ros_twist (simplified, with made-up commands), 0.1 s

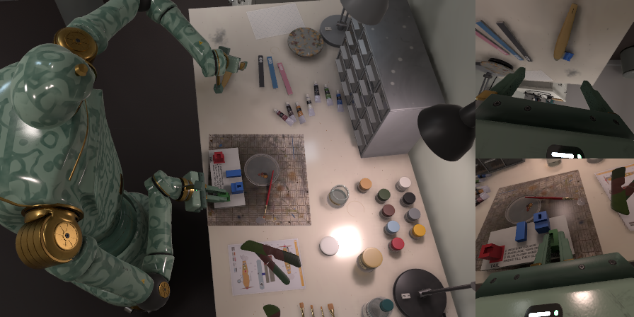R 440 -11 35, 82 5 -56, 6 -100 0, 15. L 480 453 101, 25 62 -74, -93 37 -1, 110. Base. Camera 422 -522 1354, 5 43 -90, 100 -6 3

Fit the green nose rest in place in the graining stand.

right_twist: {linear: {x: 0.000, y: 0.000, z: 0.000}, angular: {x: 0.00, y: 0.00, z: 0.00}}
right_gripper: {position: 0.000}
left_twist: {linear: {x: 0.000, y: 0.000, z: 0.000}, angular: {x: 0.00, y: 0.00, z: 0.00}}
left_gripper: {position: 0.110}
cmd_vel: {linear: {x: 0.000, y: 0.000}, angular: {z: 0.00}}
